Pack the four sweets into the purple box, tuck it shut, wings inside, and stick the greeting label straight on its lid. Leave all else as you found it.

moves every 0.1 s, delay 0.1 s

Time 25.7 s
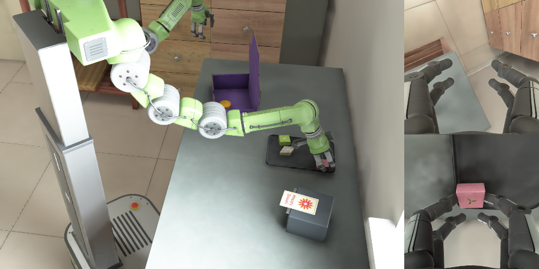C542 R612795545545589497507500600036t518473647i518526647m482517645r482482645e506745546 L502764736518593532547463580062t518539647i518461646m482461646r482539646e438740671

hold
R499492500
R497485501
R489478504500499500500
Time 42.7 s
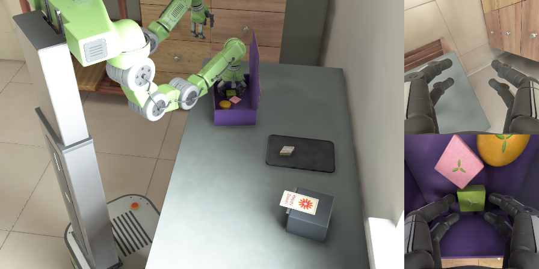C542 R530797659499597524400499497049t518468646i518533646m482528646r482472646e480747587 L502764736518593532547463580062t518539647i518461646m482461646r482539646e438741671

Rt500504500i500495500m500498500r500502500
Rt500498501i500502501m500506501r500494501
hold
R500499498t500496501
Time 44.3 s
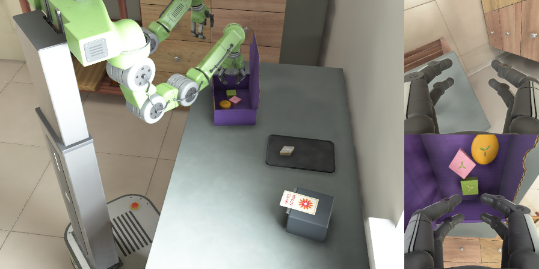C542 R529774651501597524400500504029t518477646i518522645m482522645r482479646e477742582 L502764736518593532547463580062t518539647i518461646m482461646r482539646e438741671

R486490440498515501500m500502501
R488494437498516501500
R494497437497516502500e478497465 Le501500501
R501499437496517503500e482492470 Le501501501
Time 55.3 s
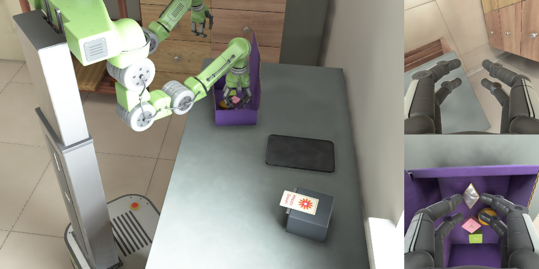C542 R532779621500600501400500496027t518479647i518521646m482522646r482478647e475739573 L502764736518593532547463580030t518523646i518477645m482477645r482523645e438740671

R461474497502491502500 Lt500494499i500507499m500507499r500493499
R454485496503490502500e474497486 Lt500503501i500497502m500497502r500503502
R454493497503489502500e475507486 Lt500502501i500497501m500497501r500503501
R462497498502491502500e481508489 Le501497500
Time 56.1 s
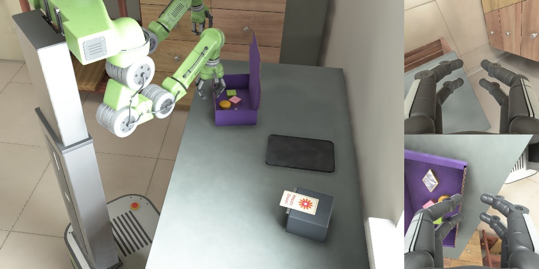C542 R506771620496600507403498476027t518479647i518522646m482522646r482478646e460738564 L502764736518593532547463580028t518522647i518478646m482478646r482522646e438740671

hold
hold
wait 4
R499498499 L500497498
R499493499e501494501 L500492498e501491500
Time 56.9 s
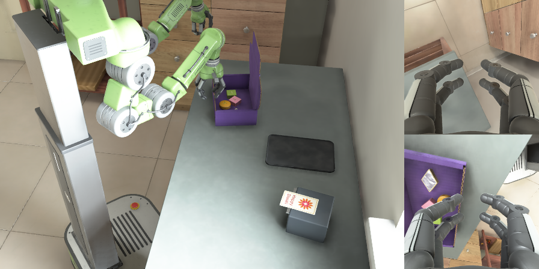C542 R506771620496600506403497476027t518479647i518522646m482522646r482478646e460737564 L502764736518593532547463580028t518522647i518478646m482478646r482522646e438740671

R499486499e501487501 L499485499e500484500
R499479499e501480501 L499479499e500478501
R499474498e501475501 L499474499e501475501
R499470499e502473502 L499470499e502473502
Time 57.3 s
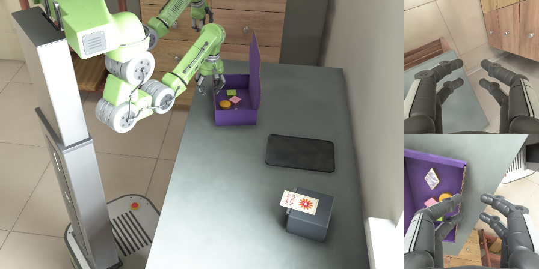C542 R506765620496600506403497476027t518479647i518522646m482522646r482478646e459732564 L502758736518593532547463580028t518522647i518478646m482478646r482522646e438734671

R500471499e502476502 L499470499e502473502
R500476499e501478501 L499475499e501476501
R499478499e501480501 L499478499e501478500
R499479499e501479501 L499479499e501478500
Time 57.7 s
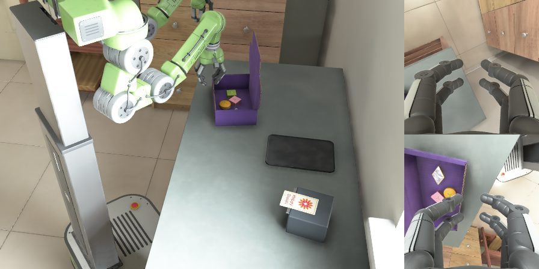C542 R506753620496600507403498476027t518479647i518522646m482522646r482478646e460720564 L502746736518593532547463580028t518522647i518478646m482478646r482522646e438723671

R499477499e501479501 L499476499e501476501
R499477499e501478501 L499477499e501477500
R499480499e501479501 L499480499e501479500
R499486499e501484501 L499486499e500482500
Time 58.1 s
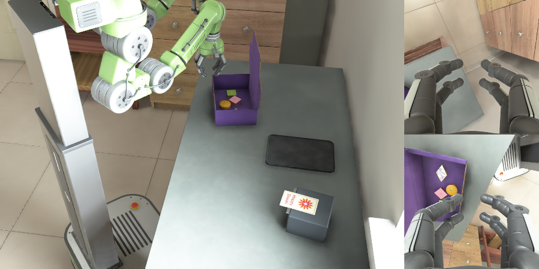C542 R506744620496600506403497476027t518479647i518522646m482522646r482478646e460710564 L502736736518593532547463580028t518522647i518478646m482478646r482522646e438713671

R500493499 L500492499
hold
hold
R499498499 L499498499
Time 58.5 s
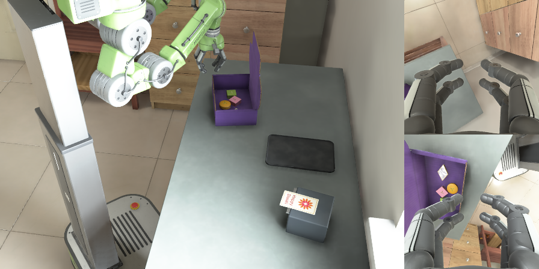C542 R506740620496600506403497476027t518479647i518522646m482522646r482478646e460706564 L502733736518593532547463580028t518522647i518478646m482478646r482522646e438709671

hold
hold
B502503495
B506512484
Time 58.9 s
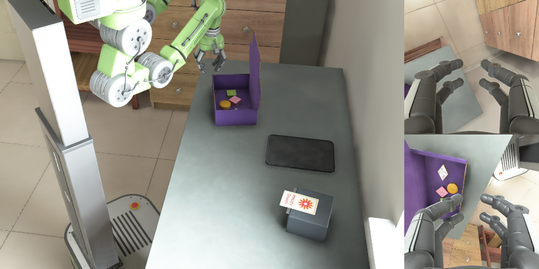C542 R506740620496600506403497476027t518479647i518522646m482522646r482478646e459706564 L502733735519593532548463580028t518522647i518478646m482478646r482522646e438709671

B512522470
B518532457
B523540446
B526546437
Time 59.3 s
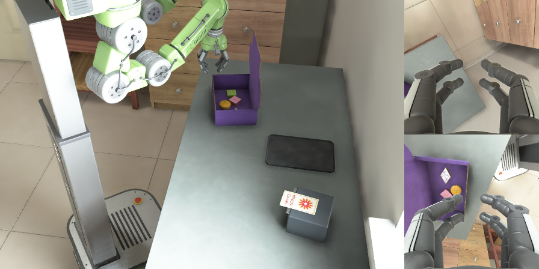C542 R510740621497600507401497488027t518479647i518522646m482522646r482478646e457706572 L521732736522593529557463573028t518522647i518478646m482478646r482522646e449709680

B529549431
B531551427
B531552427
B530550430
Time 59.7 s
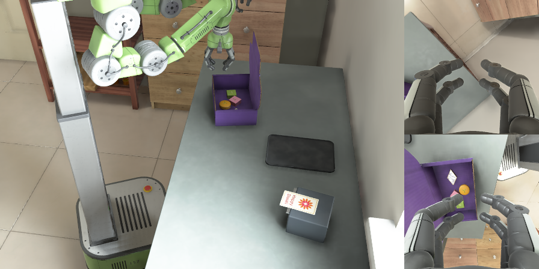C542 R517740623498600507401497510027t518479647i518522646m482522646r482478646e454706585 L552733733528593524572463559028t518522647i518478646m482478646r482522646e470709693

B527545436
B524540444
B519533455
B513524467
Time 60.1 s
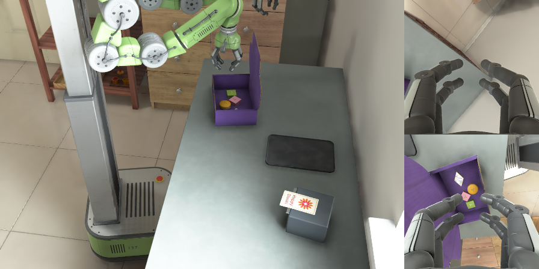C542 R523740623499600507403497526027t518479647i518522646m482522646r482478646e454706594 L575733726531593519580464547028t518522647i518478646m482478646r482522646e485709699

R497499496 B507513481
hold
hold
hold
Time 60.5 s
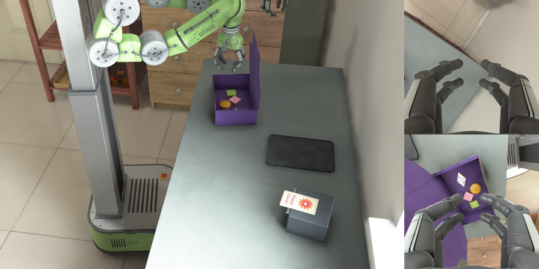C542 R524740622500600508405497530027t518479647i518522646m482522646r482478646e454706598 L581733722532593517582463543028t518522647i518478646m482478646r482522646e492709700

L499499500
hold
hold
hold
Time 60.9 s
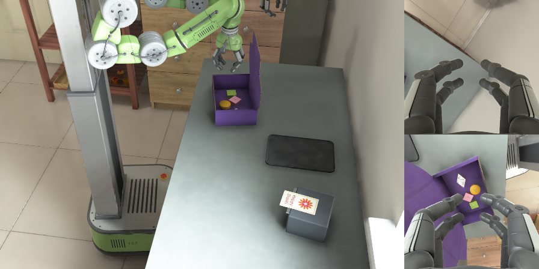C542 R524740622500600508405497530027t518479647i518522646m482522646r482478646e455706598 L581733722532593517582463544028t518522647i518478646m482478646r482522646e492709701

hold
hold
hold
R499503493501498500500 L494499493499502501500
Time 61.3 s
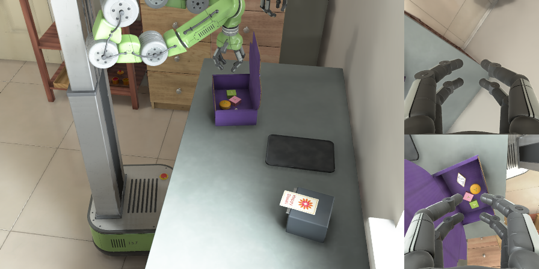C542 R524740622500600508405497530027t518479647i518522646m482522646r482478646e455706598 L581733723532593517582463544028t518522647i518478646m482478646r482522646e492709701

R501507487501496500500 L490501487498504503500
R504509478502494499500 L483502479497506506500
R508508471502492498500 L476502470495509508500
R515501466503490498500 L470503461493512510500
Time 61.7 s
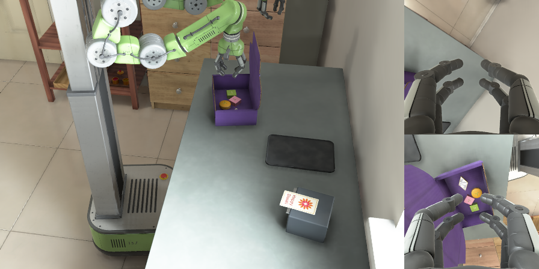C542 R526743615500599510403497523028t518479647i518522646m482522646r482478646e454708596 L576734715528595512587470539028t518522647i518478646m482478646r482522646e491709699

R522492465503489498500e522493491 L466504455492514511500e496498495
R531485468503489498500 L464504452491515511500
R538484474503490498500 L465505453490515510500
R539487481502493498500 L469505459491513509500
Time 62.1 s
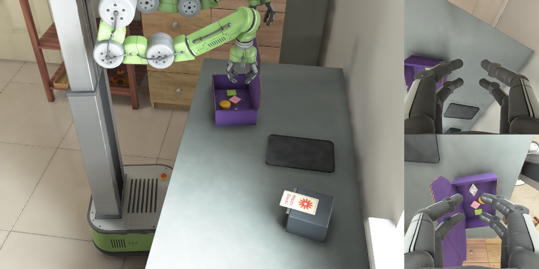C542 R540739600499599516400499505028t518479647i518522646m482522646r482478646e467703591 L559736693512599493598489519028t518522647i518478646m482478646r482522646e483709694

R536493486501495498500 L473504466492511508500
R526497490501496498500 L479502475494509506500
R516500495 L486501484496506504500
R507500498500499499500 L492500493497503502500
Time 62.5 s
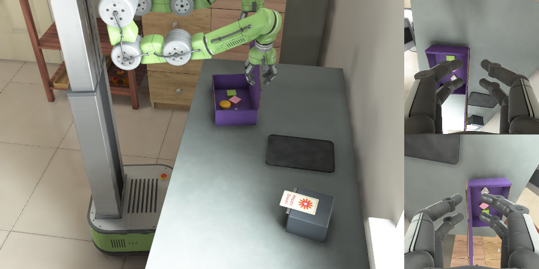C542 R551737595499598518400500499028t518479647i518522646m482522646r482478646e477700589 L551737682503599485600498508028t518522647i518478646m482478646r482522646e478706691

hold
L498499500
hold
hold
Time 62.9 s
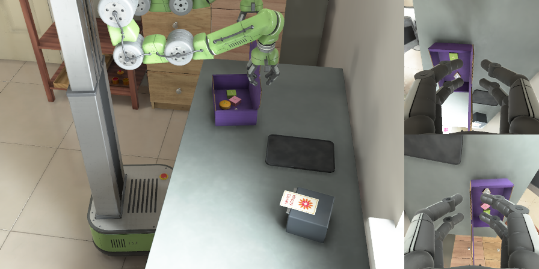C542 R553737595500598518400500499028t518479647i518522646m482522646r482478646e479700589 L550737681502598483600499506028t518522647i518478646m482478646r482522646e477706691

hold
L499499501
R499499501 L499500501
hold
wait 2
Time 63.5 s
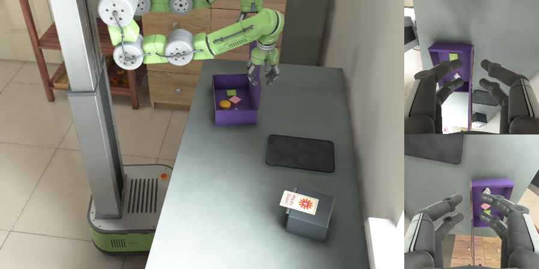C542 R553737595500598518400500499028t518479647i518522646m482522646r482478646e479700589 L550738681502598483600499506028t518522647i518478646m482478646r482522646e477706691

R499503501t500501500 L499502500t500499500i500501500m500501500r500499500
R499507502t500504499i500494499m500494499r500505499 L499507498t500494498i500507498m500507498r500493498
R499514505t500502500i500499500m500498500r500501500e499507502 L499514496t500498500i500501500m500501500r500499500e500507498
R499518507t500502500i500498500m500498500r500502500e498509503 L499519494500501500500t500497499i500504499m500504499r500496499e497506498
R498522508t500504499i500495499m500495499r500505499e500505502 L499522494t500493498i500509497m500509497r500491497e498510497
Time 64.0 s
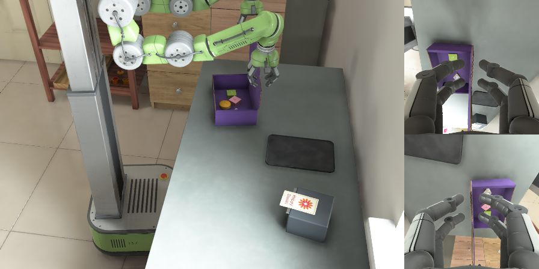C542 R553741597500598518400500499022t518481646i518519646m482518646r482480646e479702589 L550741680502598483600499506020t518518646i518482645m482482645r482518645e477708691

R498523508500499499500t500501500i500499500m500499500r500500501e498500502 L499523494t500499500i500501500m500501500r500499500e499514497
R499522508t500499501i500500501m500501501r500500501 L499522494t500503501i500497502m500497502r500503502
R499521508t500497501i500502501m500503501 L499521494500501500500t500505502
R499515505 L499516495
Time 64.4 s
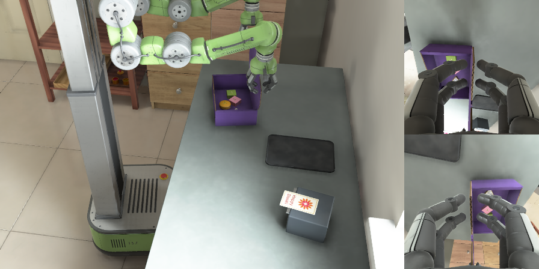C542 R553752600500598518400500498020t518482647i518518646m482518646r482481647e477705591 L550752677501598483600500505019t518518646i518483646m482483646r482517646e476714689

R499509503 L499510497
R499504502500499500500 L499504499
R498501501
hold
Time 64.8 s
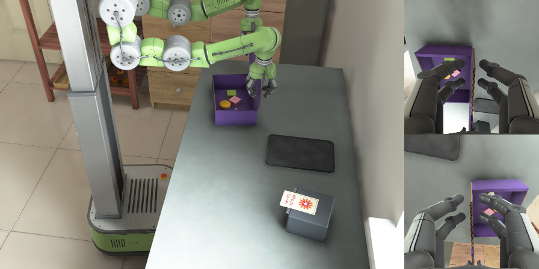C542 R553756602500598518400500497022t518480647i518519647m482519647r482481647e476707592 L551756675501598483600500504022t518519647i518481647m482481647r482519647e475716689

hold
Rt500503500i500497500m500497500r500503500 Lt500497500i500503500m500503500r500497500
Rt500506500i500495500m500495500r500506500 Lt500495500i500505500m500505500r500495500
Rm500495500 Lt500495500i500505500m500505500r500495500
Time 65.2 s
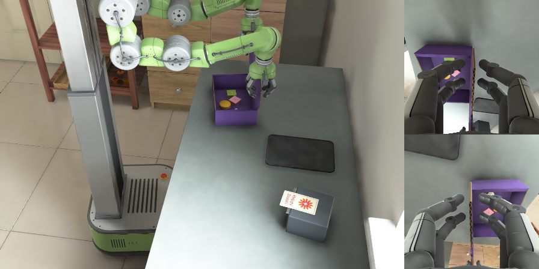C542 R553756602500598518400501497020t518482647i518518647m482518647r482482647e476707592 L551756676501598483600500504020t518518647i518482647m482482647r482518647e475716689

Rt500506500i500495500m500495500r500506500 Lt500495500i500505500m500505500r500495500
Rt500506500i500495500m500495500r500506500 Lt500495500i500505500m500505500r500495500
Rt500505500i500495500m500495500r500506500 Lt500495500i500505500m500505500r500495500
Rt500506500i500495500m500495500r500506500 Lt500495500i500506500m500506500r500494500
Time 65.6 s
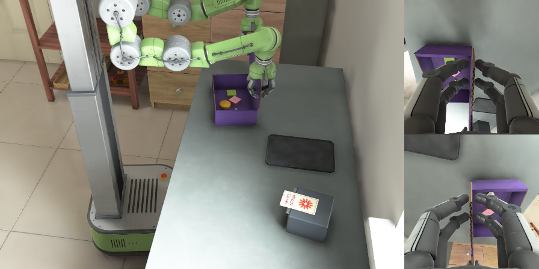C542 R553756602500598518400501497006t518490647i518512647m482512647r482489647e476707592 L551756676501598483600500504007t518511647i518488647m482488647r482512647e475716689

Rt500505500i500495500m500494500r500506500 Lt500495500i500506500m500506500r500494500
Rt500502500i500495500m500494500 Li500503500m500503500r500497500
Rt500504498i500494497m500494497r500506497 Lt500495497i500508496m500508496r500492496
Rt500509495i500487493m500487493r500513493 Lt500490494i500515492m500515492r500485492
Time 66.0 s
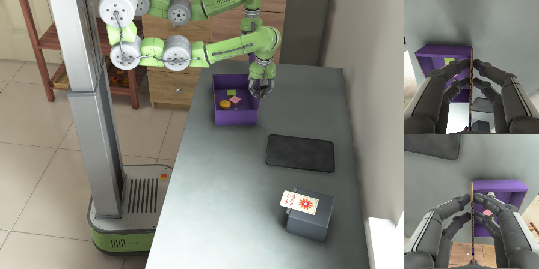C542 R553756602500598518400501497000t518493648i518509648m482509648r482493648e476707592 L551756676501598483600500504000t518508648i518492648m482491648r482508648e475716689

Rt500514492i500481489m500481489r500520488 Lt500487493i500520489m500520489r500480489
Ri500481490m500481490r500520489 Lt500487493i500518490m500519490r500481490
R499499500500501500500t500513493m500481490 L498499500500499499500r500482490
R497499500500506499500 L496499500500494499500
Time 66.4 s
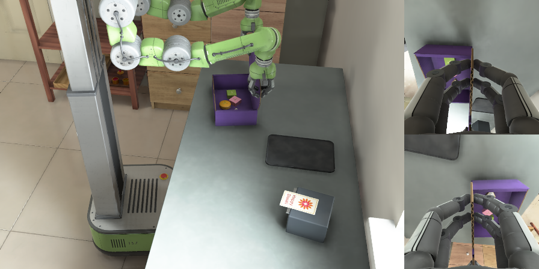C542 R553756602500598518400500497000t518494646i518508646m482508646r482494646e476707592 L551756676501598483600500505000t518507646i518493646m482493646r482507646e475716689

R494499500500512499500 L494499499500488499500t500488494
R491499501500519499500 L492499499500481499500
R489499502501525498500 L490499498499476498500
R489500503501527498500 L489500497499473498500
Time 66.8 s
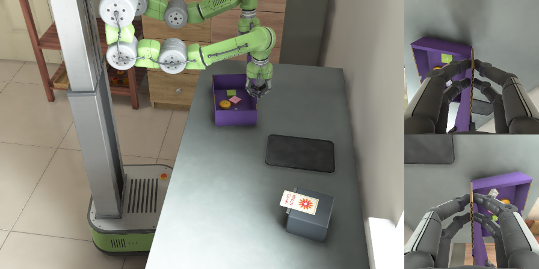C542 R551756602505598517402502519000t518494646i518508646m482508646r482494646e473710592 L549756675507598483596498526000t518507646i518494646m482493646r482507646e472719689

R489500504501527498500 L489500496499473498500
R490500504501528499500 L490500495499473499500
R491501505502528499500 L491501495498472499500
R492501506502527498500 L492501494498472498500
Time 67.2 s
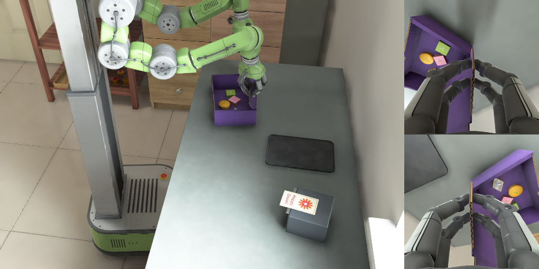C542 R547756603515598514418504557000t518494646i518507646m482508646r482494646e464716592 L545756674516598487578496562000t518508646i518494646m482493646r482507646e465725688

R492501507502527498500 L492501493498473498500
R491500507502528498500 L492500492498473498500
R492500507502528498500 L493500492498473498500
R494500508503527498500 L494500492498473498500
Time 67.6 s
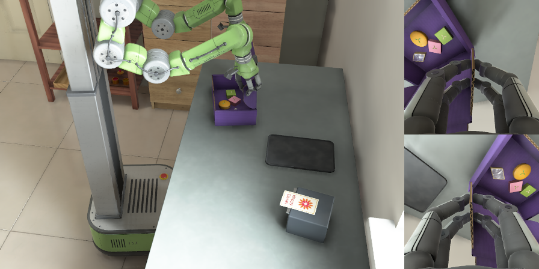C542 R544757605523597509449504586000t518494646i518507646m482508646r482494646e458721594 L542757671523597493546496589000t518508646i518494646m482493646r482507646e459730687

R495501508503527498500 L495500492497473498500
R496501508503527499500 L496500491497473498500
R496501508503526498500 L496501491497474498500
R493502508504523494500 L493502493496477494500
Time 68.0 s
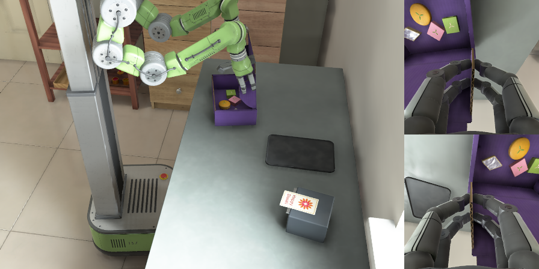C542 R542757608528596502487501599000t518494646i518507646m482508646r482494646e454725595 L540757668528596500507498600000t518508646i518494646m482493646r482507646e457733685

R488505506504518489500 L489505494497482489500
R481510503502510482500 L482510496499490482500
R477515500501503476500 L477515498500497476500
R476519500501500473500 L475518500500500473500i500516492
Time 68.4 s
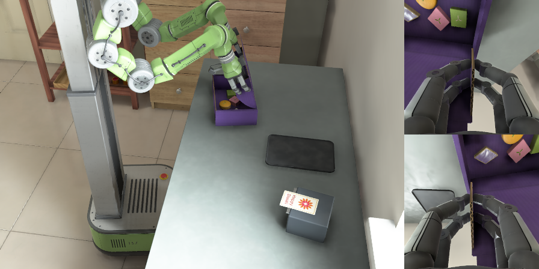C542 R537760610547588498509497600000t518494646i518507646m482508646r482494646e442732594 L536760666547588505485503599000t518508646i518494646m482493646r482507646e445739685

R478521500501500472500 L478521500500500472500
R482523499501500472500 L482523500501500472500
R485524499501500473500 L485523499501500473500
R488521500501499477500 L488520499500501477500
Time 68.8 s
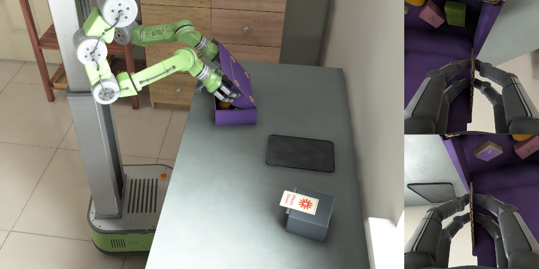C542 R529768610578562499507492599000t518494646i518507646m482508646r482495646e412737585 L527768666578563506486507599000t518508646i518494646m482493646r482507646e416743698

R491516501500499484500 L491516499500502483500
R496509501500499491500 L496509499500501491500
hold
R500501500
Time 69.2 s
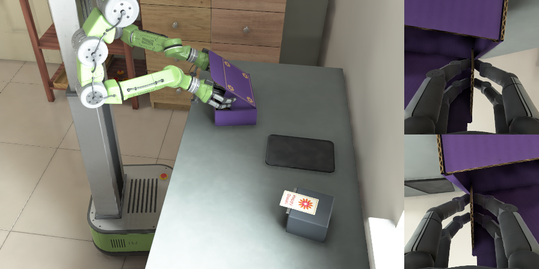C542 R527773610589546501504490599000t518494646i518507646m482508646r482494646e401736578 L525773666589546505489510599000t518507646i518494646m482493646r482507646e407742707

hold
Rt500510496i500487494m500485493r500514493 L499500500501501500500
R500501499496497500500t500503499i500495498m500495498r500505498 L499501501505504500500
R501502497492494500500t500499500i500501500m500501500r500499500 L499502502509506500500
R501502497493494500500i500501500r500499500 L499501502508505501500
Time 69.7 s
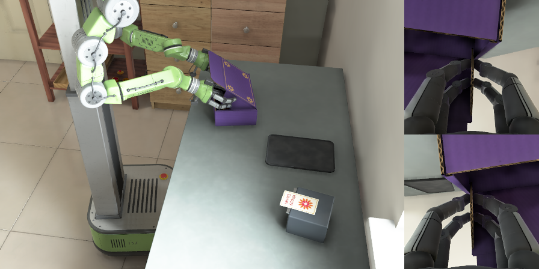C542 R526773610589546501503492600000t518493647i518508646m482508646r482493647e401736578 L525773666589545504492507599000t518507646i518494646m482494646r482507646e406741707

R500501498495496500500t500499500i500502500m500502500r500499500
Rt500498500i500502500m500503500r500499500
R499500499499499500500t500495499i500506500m500506500r500494499
R493497499t500488499i500511500m500511500r500487499
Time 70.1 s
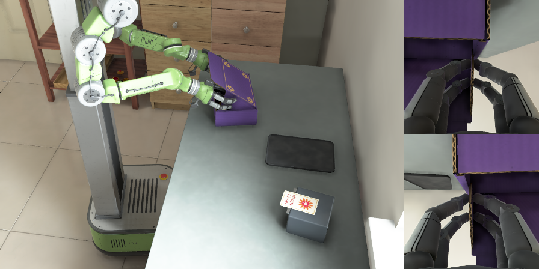C542 R527773609589546503497500600003t518490647i518510646m482510646r482491647e399736580 L524773667589546504496500600000t518507646i518494646m482494646r482507646e405741707

R485492499m500509500
R473485498497498500500t500493500r500492500
R463477498493496500500
R459471500486492501500
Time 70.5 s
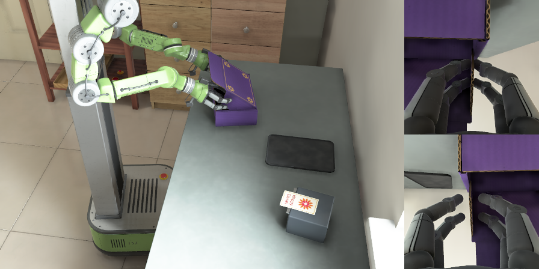C542 R520770608589546504495502600025t518479646i518520646m482520646r482479646e394732576 L524773666589546504496500600000t518507646i518494646m482493646r482507646e405741707

R460468502478487501500e489478452 Le500499500
R466469507471482501500e507485448
R474471513466479502500e529491451
R485474520463478502500
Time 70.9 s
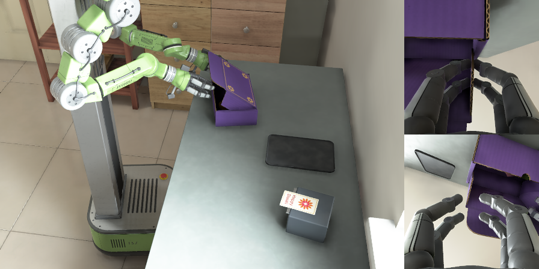C542 R502757609587549506476531592026t518479646i518521646m482521646r482479646e390723556 L524773666589546504496500600000t518507646i518494646m482493646r482507646e405741707

R493478527460476502500
R500482532459476502500
R506485534460476502500e536523532
R513491531466479502500e524523540
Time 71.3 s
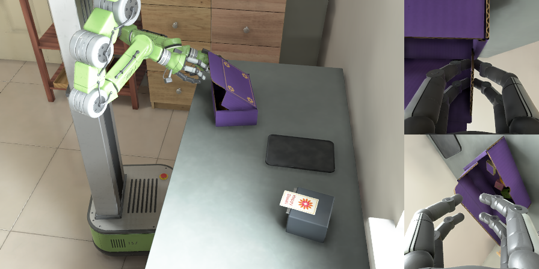C542 R498747619584555506449573547026t518479646i518521646m482521646r482479646e408725550 L524773666589546504496500600000t518507646i518494646m482493646r482507646e405741707

R518497525473483502500
R520504515483490501500
R519510507492495501500
R515509502497498500500
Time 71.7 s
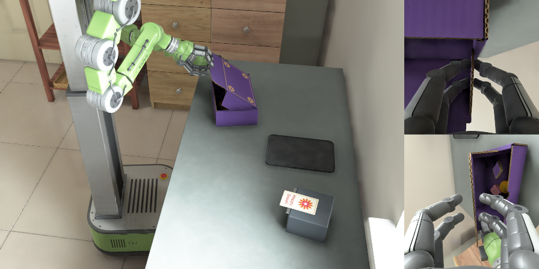C542 R505746630581558503441581501026t518479646i518521646m482521646r482479646e416733566 L524773666589546504496500600000t518507646i518494646m482493646r482507646e405741707

R509506500
R504504500
R501501500
hold
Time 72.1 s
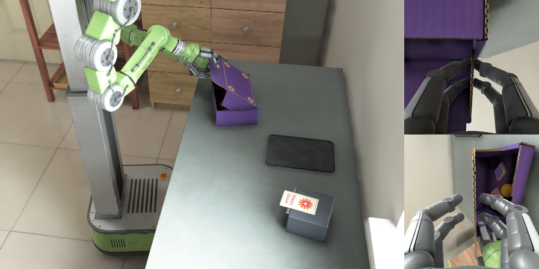C542 R510749631581559503441581498026t518479646i518521646m482521646r482479646e416734569 L524773666589546504496500600000t518507646i518494646m482493646r482507646e405741707

hold
Rt500502500i500498500m500497500r500502500 Lt500490495i500512494m500514493r500487494
Rt500504500i500496500m500495500r500504500 Lt500497498i500504498m500505498r500495498
Rt500504500 Lt500501500i500499500m500499500r500501500
Rt500504500i500496500m500495500r500504500 Lt500501500i500499500m500499500r500501500
Rt500504500i500496500m500495500r500504500 Lt500502500i500498500m500499500r500502500
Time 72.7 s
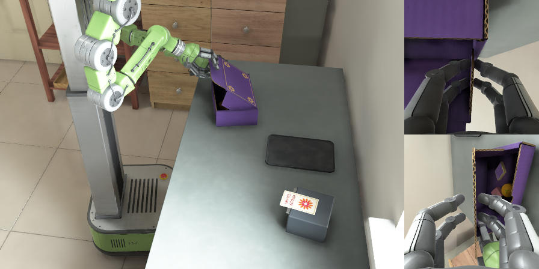C542 R510749631581559503442581498019t518482646i518517646m482516647r482482646e416734569 L524773666589546504496500600001t518509646i518492646m482491647r482508646e405741707

Rt500504500i500496500m500495500r500504500 Lt500502500i500498500m500498500r500502500
Rt500504500i500496500m500495500r500504500 Lt500506500i500494500m500494500r500506500
Rt500499500i500496500m500495500r500504500 Lt500511500i500488500m500488500r500511500
Ri500496500m500495500r500504500 Lt500515500i500484500m500484500r500516500
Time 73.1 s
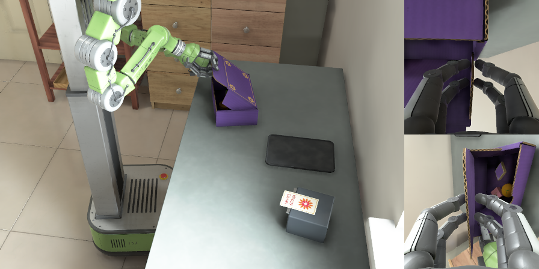C542 R510749631581559503442581498010t518486646i518513646m482511647r482486646e416734569 L524774666589546504496500600009t518513646i518488646m482488646r482512646e405741707

Ri500496500m500495500r500504500 Lt500517500i500481500m500482500r500519500
Ri500496500m500495500r500499500 Lt500518500i500481500m500481500r500519500
Ri500496500 L500500500t500518500i500481500m500481500r500519500
Ri500496500 Lt500518500i500481500m500481500r500519500
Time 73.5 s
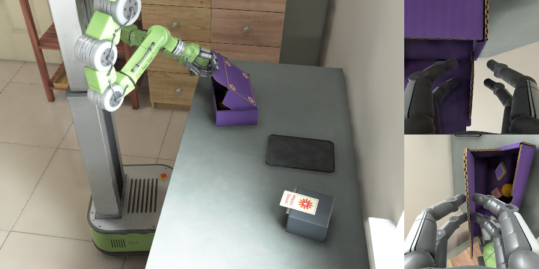C542 R510749631581559503442581498008t518484646i518508646m482505647r482487647e416734569 L524773666589546504496500600052t518535646i518467646m482467647r482533646e405741707

Rt500504499i500496498m500494497r500507498 Lt500518500i500481500m500481500r500519500
Rt500511495i500486492m500484491r500518492 Lt500517500i500481500m500481500r500519500
Rt500518492i500478486m500475485r500528486 Lt500517500i500481500m500481500r500519500
Rt500517491i500478486m500473482r500529484 Lt500517500i500481500m500481499r500519500
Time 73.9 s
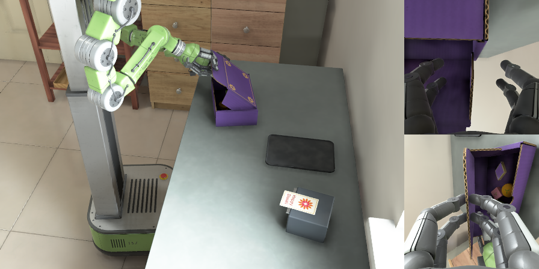C542 R510749631581559503441581498000t518488645i518503644m482503646r482488646e416734569 L525774666589546504496500600097t518557647i518444647m482444647r482556647e405741707

Rt500516493r500528485 Lt500511501i500485500m500485500r500515500
Ri500479488 Lt500506501
Lt500505500m500497500
Lt500504499
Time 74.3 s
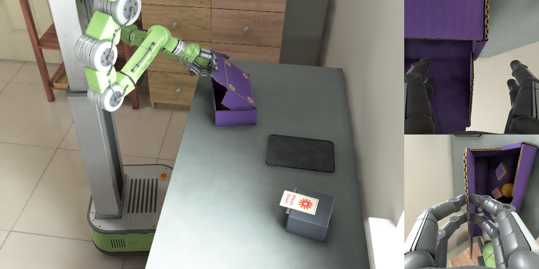C542 R510749631581559503441581498000t518489645i518502644m482502645r482489646e416734569 L525774666589546504496500600126t518572648i518426647m482425647r482574647e405741707

Lt500501499
hold
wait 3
L498499501
L491495501502498502500
